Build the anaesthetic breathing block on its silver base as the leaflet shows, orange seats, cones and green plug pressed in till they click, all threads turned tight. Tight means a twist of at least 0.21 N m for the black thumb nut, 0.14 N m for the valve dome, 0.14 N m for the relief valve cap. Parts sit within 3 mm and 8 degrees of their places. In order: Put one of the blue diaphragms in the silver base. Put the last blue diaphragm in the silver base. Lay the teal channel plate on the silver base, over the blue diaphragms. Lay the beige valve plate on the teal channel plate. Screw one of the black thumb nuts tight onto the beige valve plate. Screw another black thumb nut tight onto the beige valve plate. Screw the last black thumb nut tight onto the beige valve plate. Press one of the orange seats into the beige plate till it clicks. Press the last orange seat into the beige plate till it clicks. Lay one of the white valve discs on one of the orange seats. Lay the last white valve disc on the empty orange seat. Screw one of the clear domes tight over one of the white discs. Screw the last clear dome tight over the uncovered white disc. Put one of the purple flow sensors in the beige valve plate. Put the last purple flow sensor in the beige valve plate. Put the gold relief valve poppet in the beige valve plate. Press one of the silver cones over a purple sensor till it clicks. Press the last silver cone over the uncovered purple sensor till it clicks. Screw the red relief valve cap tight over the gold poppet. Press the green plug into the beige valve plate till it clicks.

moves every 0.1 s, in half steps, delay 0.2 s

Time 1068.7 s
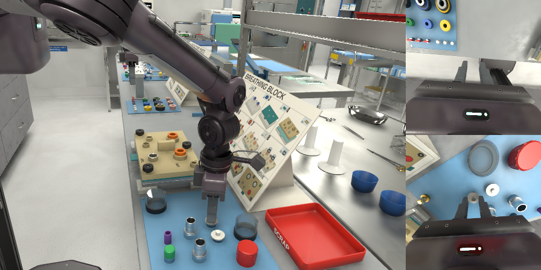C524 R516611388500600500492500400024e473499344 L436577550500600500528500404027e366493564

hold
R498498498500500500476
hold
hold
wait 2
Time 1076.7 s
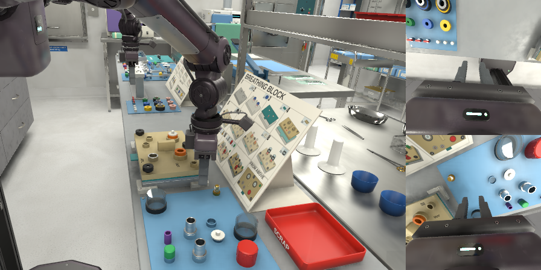C524 R511596400500600500502500400024e475488349 L436577550500600500528500404027e366494564

R528512409500492500500e481522469
R521514431500492500500
R510518462
R501518488
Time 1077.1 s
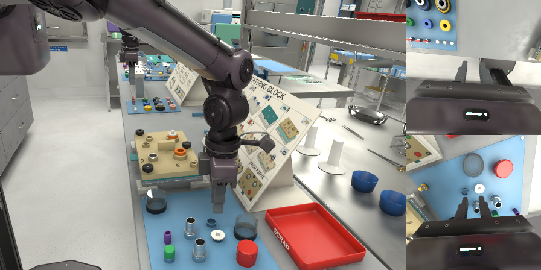C524 R518598381500600500509500400024e469492338 L436577550500600500528500404027e366493564

R498510500
R498502502
hold
hold
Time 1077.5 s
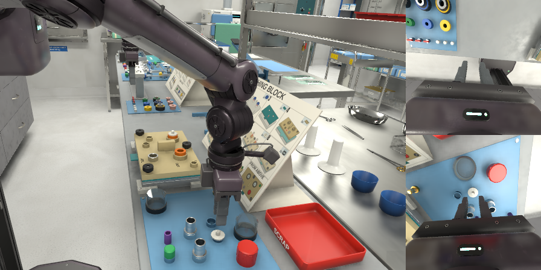C524 R519602376500600500511500401024e468493337 L436577550500600500528500404027e366493564

hold
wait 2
R498498502
hold
hold
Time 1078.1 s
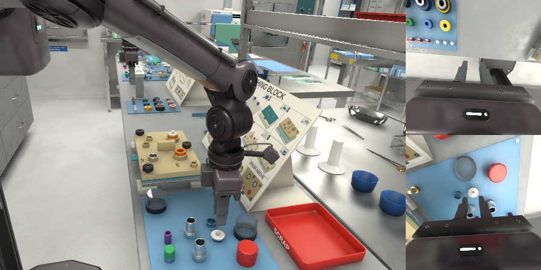C524 R519602376500600500511500401024e468494337 L436577550500600500528500404027e366493564

hold
R498510498
R498522498
R498536498
R498544498
